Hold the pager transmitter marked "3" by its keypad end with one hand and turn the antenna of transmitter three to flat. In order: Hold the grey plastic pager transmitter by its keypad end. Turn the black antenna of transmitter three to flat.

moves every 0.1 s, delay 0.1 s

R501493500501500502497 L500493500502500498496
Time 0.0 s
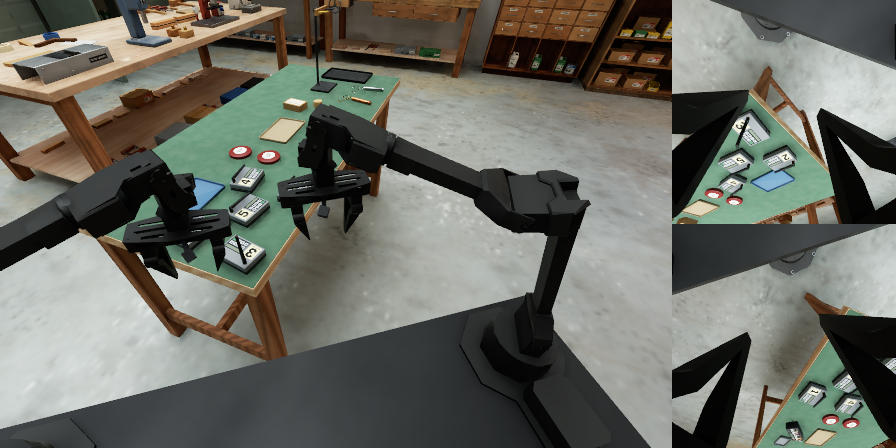C543 R494601352502600500404501474066 L438609335499600499403499475066

R495494502502498503500 L497498508501501497500
R485497506505495506497 L493506520501502495493
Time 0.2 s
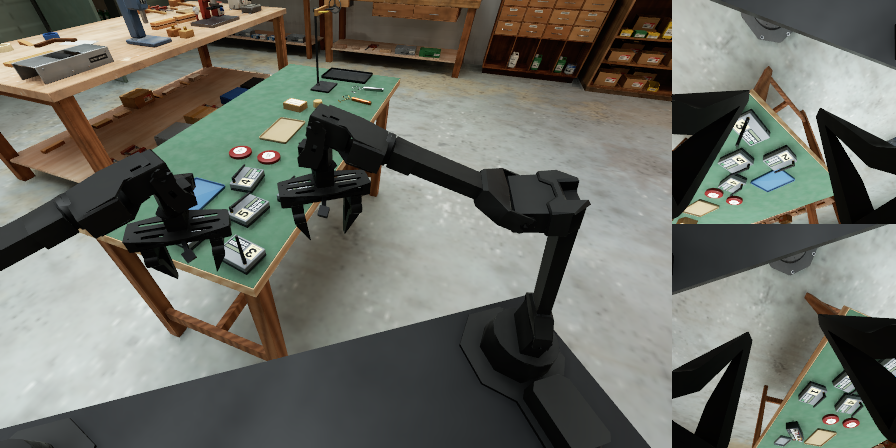C543 R494601352502600500404502474063 L438609335499600499403499475062

R472501511508491508500 L487514537501503493500
R461506516511489510497 L482520553501504490496
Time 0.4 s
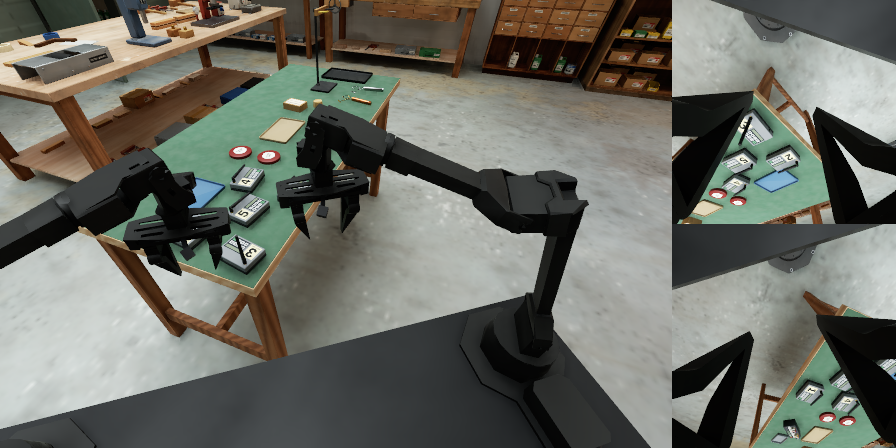C543 R491601354499600503405500470061 L437610339503600499403502478058

R457508518513487511500 L480521561501505488500
R456508519513486512497 L479521563501505487497
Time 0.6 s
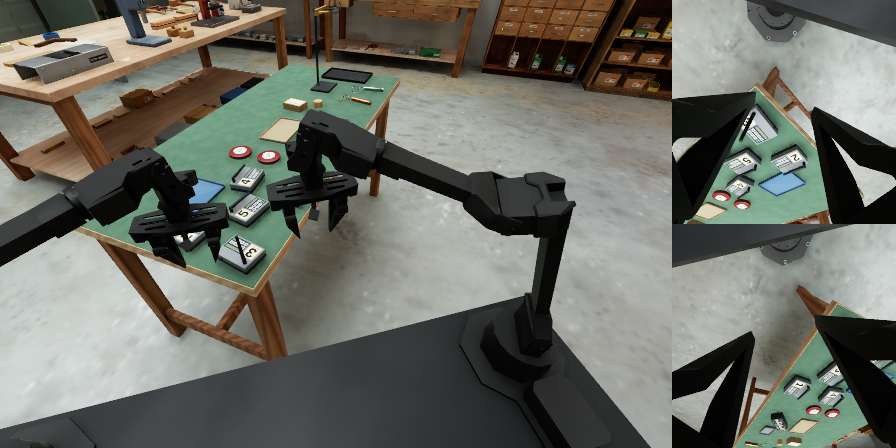C543 R485604357494599509407498463058 L433615348508600498402507481054

R458509518513486512500 L481519561501505487500
R460511516513486511497 L483519558501505487496
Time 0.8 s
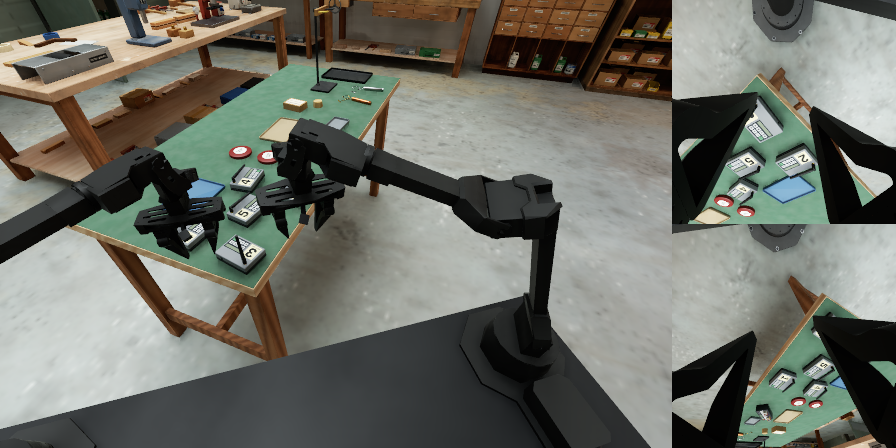C543 R478607359488598515411496455055 L429620358514599498402514485051

R463512515513486511500 L484518554501505487500
R465512514514485511500 L485517551502505487496
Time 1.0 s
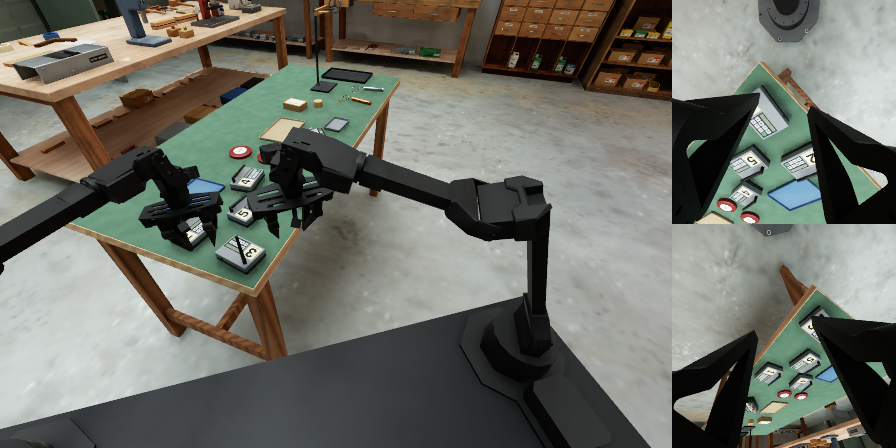C543 R472609362481596520415494448052 L426624366520598496403520488047

R467513515513485511500 L486515547501505487500
R468512515513486511495 L487515543501506487496
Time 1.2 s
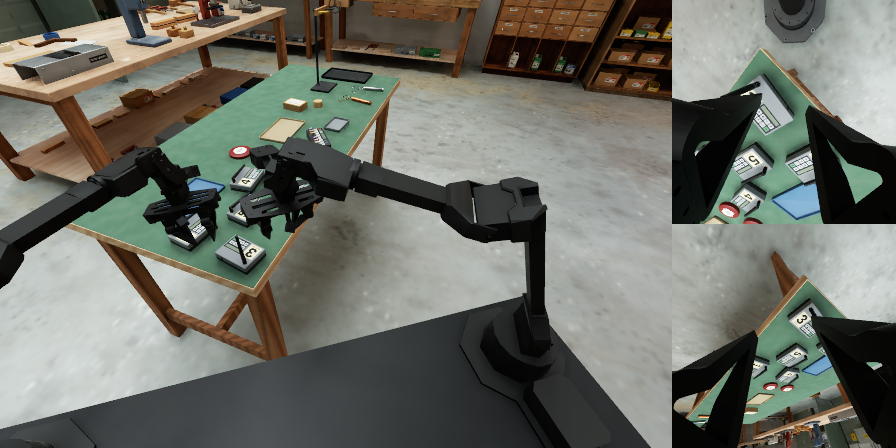C543 R467612364474593525420494441052 L424628374526596495404526491043

R470510515513486511500 L489514539500506487500
R473508514514486512497 L490514536500506487496
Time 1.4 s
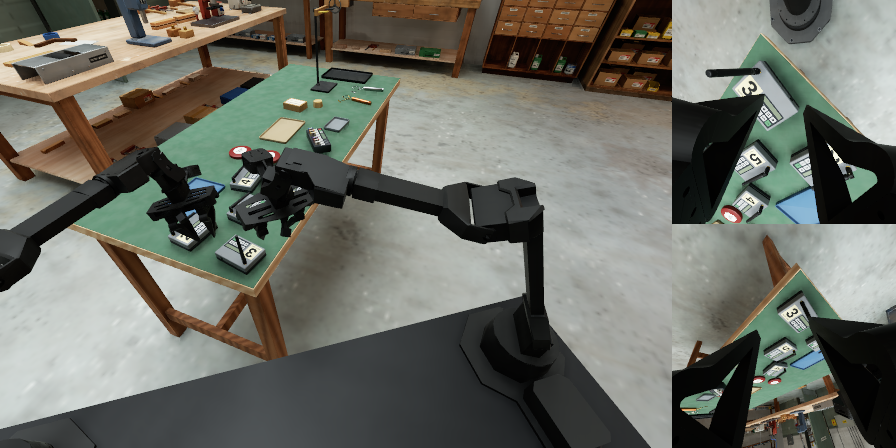C543 R462614366467590529425493434047 L422632380532594493405532495039

R476505513514486512500 L492513533501506487500
R479500513514487513500 L494513530501506487496
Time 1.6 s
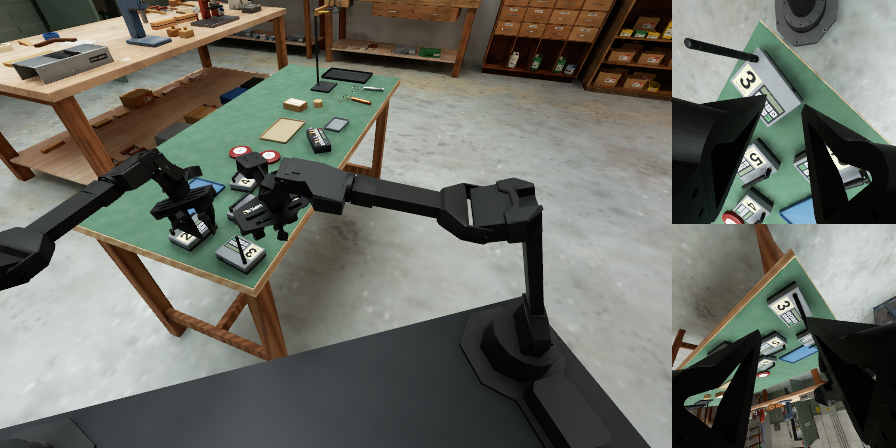C543 R457617368460586532431495428044 L420635385538592491408538497035

R482494513513487514500 L496511526501506488500
R485491513513488514495 L497510523501506488496
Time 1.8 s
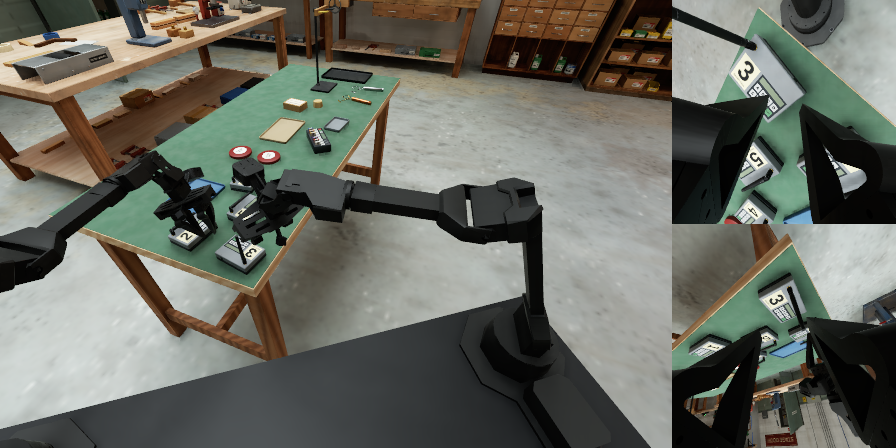C543 R454620370453581534437496422044 L419639389544589489410544500031

R488487511512489513500 L499507519502506489500
R490484508510491512497 L500504515502505491496
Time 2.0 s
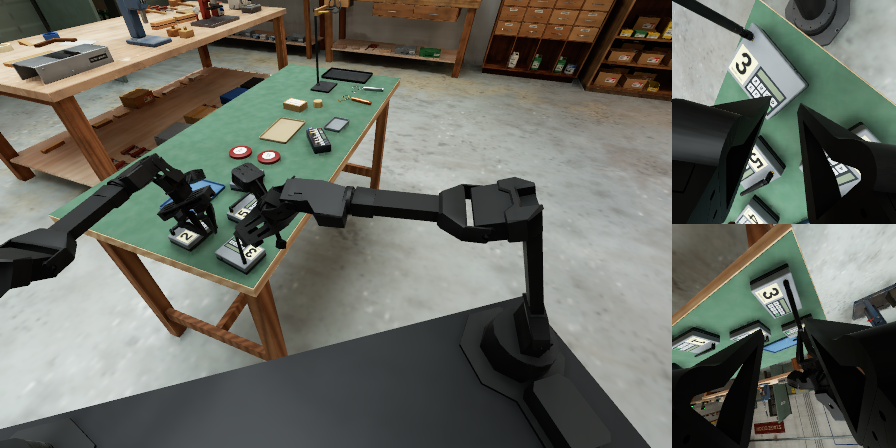C543 R452622372447577536442498418039 L418642392548587487413549503027

R492483505508492510500 L501500512502503493500
R495482503507494509500 L501497509502502494500
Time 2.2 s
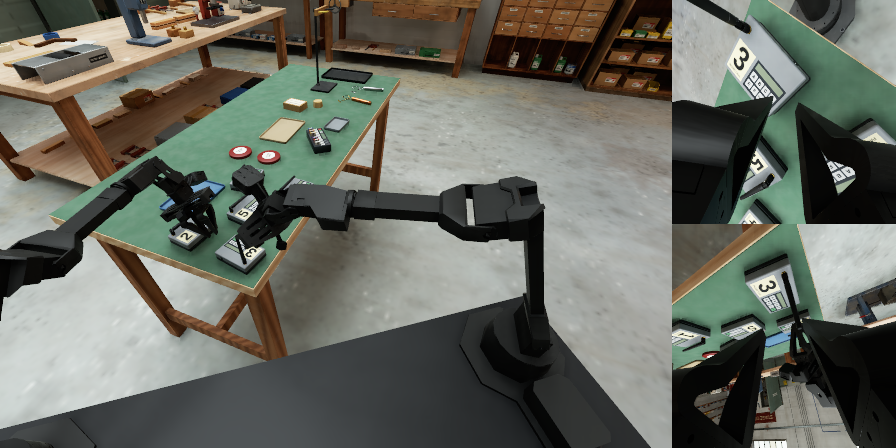C543 R450623372442573536446499416036 L418644394551585486415552505023

L501495506
R500478502 L501493505502501497500
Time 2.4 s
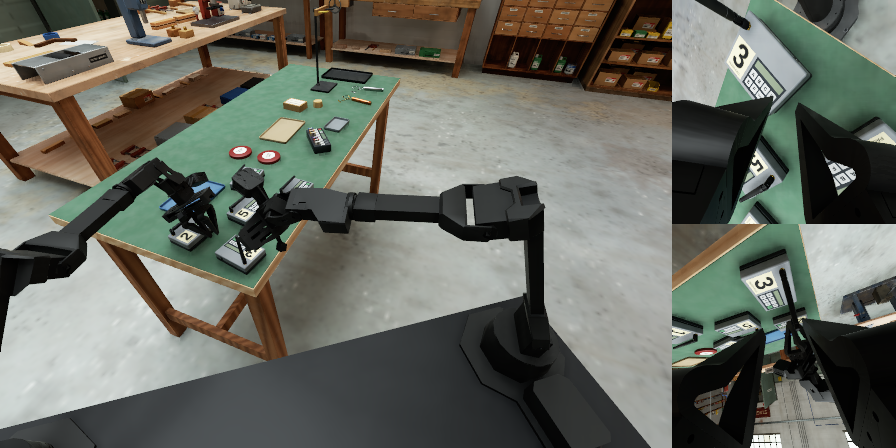C543 R449624373440571536449500414036 L418645394553584485416554506023

hold
hold
